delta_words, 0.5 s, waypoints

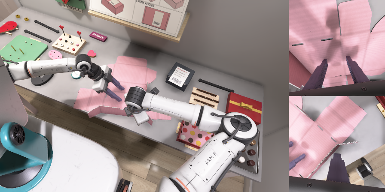R 12 738 311, 3 98 17, 46 14 -88, 0. L -76 782 452, 55 84 -7, 13 0 99, 58. Base. Camera 1601, 6 87 49, 100 -7 0

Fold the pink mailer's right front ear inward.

R right 11 down 9 near 50 tipnear 5 cw 19 tipleft 3 open 1 L left 4 down 14 near 2 tipleft 1 open 1 B500500500
